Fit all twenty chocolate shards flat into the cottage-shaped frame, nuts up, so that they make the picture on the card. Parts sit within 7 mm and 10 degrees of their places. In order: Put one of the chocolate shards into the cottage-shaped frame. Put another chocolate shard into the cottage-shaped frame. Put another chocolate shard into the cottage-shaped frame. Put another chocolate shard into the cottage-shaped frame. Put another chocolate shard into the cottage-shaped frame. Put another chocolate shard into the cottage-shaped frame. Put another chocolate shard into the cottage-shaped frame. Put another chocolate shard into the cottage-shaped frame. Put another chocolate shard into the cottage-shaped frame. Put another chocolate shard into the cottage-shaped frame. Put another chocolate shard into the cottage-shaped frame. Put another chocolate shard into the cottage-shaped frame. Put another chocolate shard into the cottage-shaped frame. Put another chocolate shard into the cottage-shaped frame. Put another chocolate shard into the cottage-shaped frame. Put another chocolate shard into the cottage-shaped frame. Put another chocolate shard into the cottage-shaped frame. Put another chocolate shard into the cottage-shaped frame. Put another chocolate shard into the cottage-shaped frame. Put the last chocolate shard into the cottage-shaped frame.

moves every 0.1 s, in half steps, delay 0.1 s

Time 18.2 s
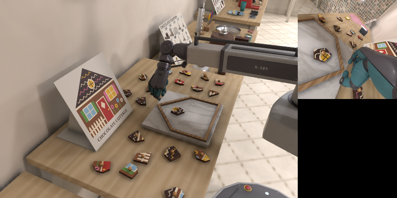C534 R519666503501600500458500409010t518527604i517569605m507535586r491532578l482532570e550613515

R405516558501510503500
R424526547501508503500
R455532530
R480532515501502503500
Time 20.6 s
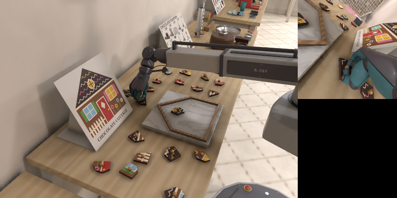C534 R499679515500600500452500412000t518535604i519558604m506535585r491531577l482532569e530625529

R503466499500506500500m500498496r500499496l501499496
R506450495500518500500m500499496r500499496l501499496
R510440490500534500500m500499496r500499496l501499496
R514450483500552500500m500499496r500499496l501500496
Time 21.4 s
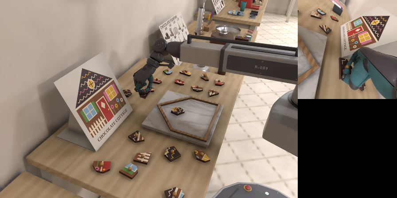C534 R503665510500600500416500446000t518536604i519558604m507532575r492529569l484530559e545612516

R522500471500578500500m500500497r500500496
R525502471502578501500
R527500470502578501500
R530500470502578501500
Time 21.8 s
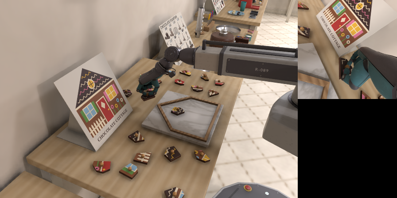C534 R507664504501600499400501500000t518536604i519558604m507532571r492528565l483531557e557611498

R531500468500578500500
R534500468500578500500
R536500469503578499500
R537500467503578499500
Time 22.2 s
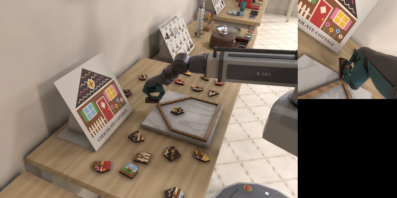C534 R514664497500600498415501553000t518536604i519558604m507532571r492528565l483531557e563611479

R540500467501578498500
R543502466501578498500
R545502466501578498500
R545502466499578497500
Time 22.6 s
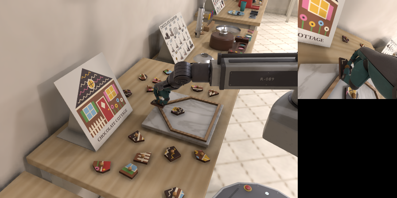C534 R522664490499600499457500590000t518536604i519558604m507532571r492528565l483531557e563611464

R546504468499576497500
R541510472499566497500
R535516478499554497500
R523520484498536496500
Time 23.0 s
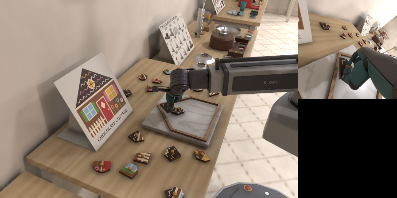C534 R531665482498600500508500600000t518536604i519558604m507532571r492528565l483531557e559612454

R513524492498522496500
R506516499499512497500
R502506501
hold
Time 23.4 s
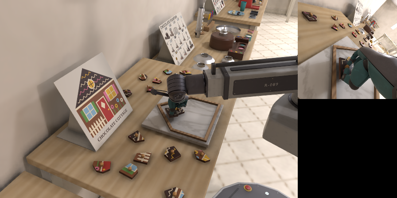C534 R535670480499600500527500596000t518536604i519558604m507532571r492528565l483531557e556615452

hold
hold
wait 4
R500502500500496500500
R499506497499492502500
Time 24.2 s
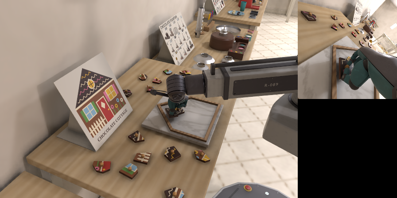C534 R535670480499600500527500596000t518536604i519558604m507532571r492528565l483531557e556616452

R499508497
R500508500
R501510503
R499510504
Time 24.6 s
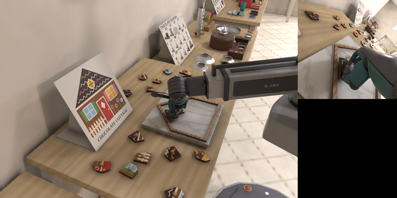C534 R535671479499600500524501597000t518536604i519558604m507532571r492528565l483531557e557617451

R499510504
R499508504
R501506503
hold
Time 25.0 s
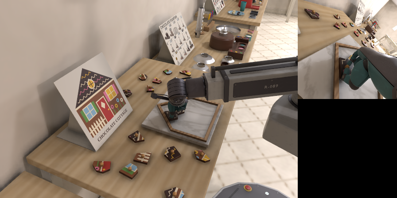C534 R535673479499600500524501597000t518536604i519558604m507532571r492528565l483531557e557618452

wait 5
R499502504t500502498i501497498
R499504504t499500500i500500501r500500501
Rt500499500i500501500r500500501
Rr500500499
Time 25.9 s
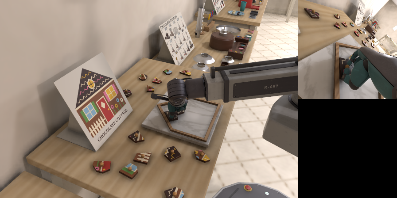C534 R535674479498600500524501597000t518536604i519559604m507532571r492528566l483531557e557619452

Rt500499500r500500499
Rt500498500i499501500
R500498500t500494500i499505501m500500501r499500500
R500496500t499490501i498511502m500500503r500501505l500499505
R501492503t500494501m500502510r500501506l499500509
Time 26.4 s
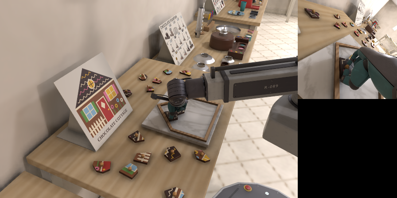C534 R535674479499600500524501597002t518530604i518563605m507532571r492528566l483531557e557619452

R499486504t500498499i500504500r500500505l499500506
R498478506498498499500t500501499m500503509r500501503l500500503
R493470510500494500500m499503507r500501503l500501502
R476470525500478500500i500499500m499502506r500501503l500501503
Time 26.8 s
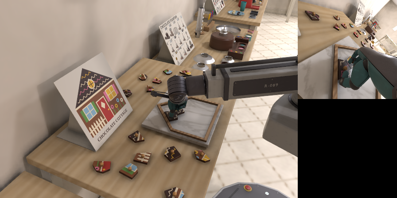C534 R534670480499600499523501597010t517527604i518569605m507534582r492529573l482531564e557616452

R455474544500462500500m500501503r499502504l500502506
R437486564500448500500
R425494575500436500500m500501501l500501502
R419500583500428500500l500500501
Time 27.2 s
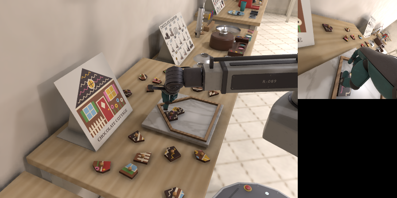C534 R524666489500600499494501600010t517527604i518569605m507536586r491532578l482532570e555612459

R415500585501426503500l500500501
R414500587501426503500
R415500585501426503500
R415500585501426503500
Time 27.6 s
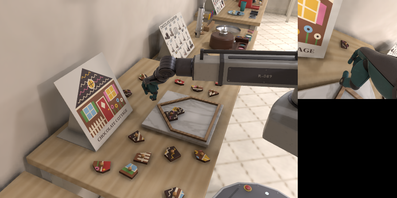C534 R507666506502600498444502583011t517527604i518569605m506536587r491532578l482532570e550612477

R416500588499428504500
R417504586499430504500
R423510581501432506500
R435520567502442504500
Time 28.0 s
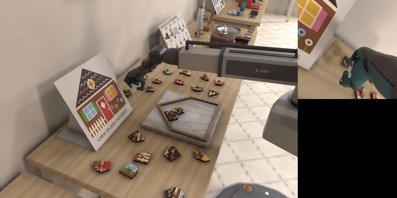C534 R489667523502600499410502544011t517527604i518569605m506536587r491532578l482532570e539613502

R450530553501456503500
R470532533499474502500
R488528518499488502500
R498516506
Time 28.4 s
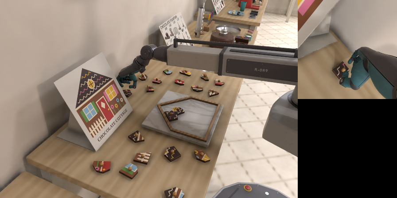C534 R480672532501600500402501518011t517527604i518569605m506536587r491532578l482532570e530618519

hold
R502502501
hold
hold
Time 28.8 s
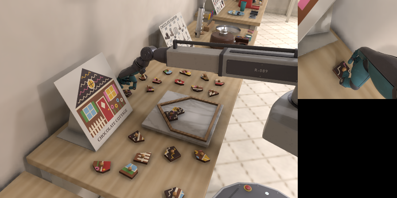C534 R480674533501600500402501518011t517527604i518569605m506536587r491532578l482532570e529620520

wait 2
R501508503499500502500t500503500i500497500
R502518504t500505500i500495500
R502522504i500495499
R501520503i501495499
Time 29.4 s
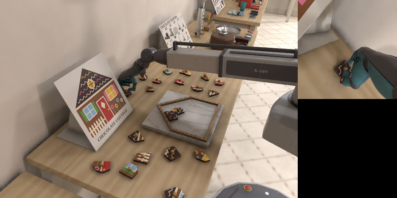C534 R480676533500600500402500518007t517529604i518566605m506536587r491532578l482532570e530622520

R501516503i501495499
R501510503t500502500i501495499
Rt500502500i500495499
Rt500503500i500496499
